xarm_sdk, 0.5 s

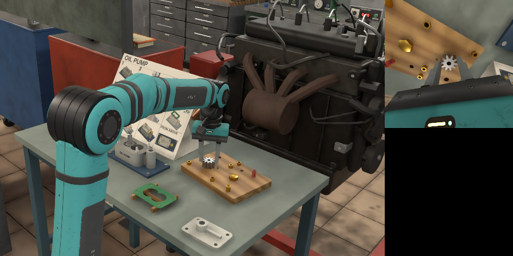R 674 167 894, 0 0 -100, -58 82 0, 40. Camera -257 -671 1583, 64 64 -42, 71 -70 4
arm.set_servo_cartesian([673.9, 166.9, 894.1, -179.9, 0.1, -144.7])
arm.set_gripper_position(305)

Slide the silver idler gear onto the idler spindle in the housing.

arm.set_servo_cartesian([668.5, 171.6, 932.5, -179.9, 0.0, -143.7])
arm.set_gripper_position(229)
